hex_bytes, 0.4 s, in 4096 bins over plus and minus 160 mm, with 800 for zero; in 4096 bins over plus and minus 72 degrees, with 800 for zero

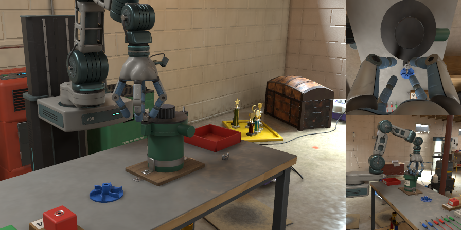R -92 289 1073, 0 100 0, -1 0 -100, 53, tips 0 -36 157, 35 0 157, 0 36 157, -36 0 157. Base. Camera 486, 0 27 96, 100 0 0

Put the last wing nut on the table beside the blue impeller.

8B48397F6800800800ABD800800800800800800800800800800800800800800800
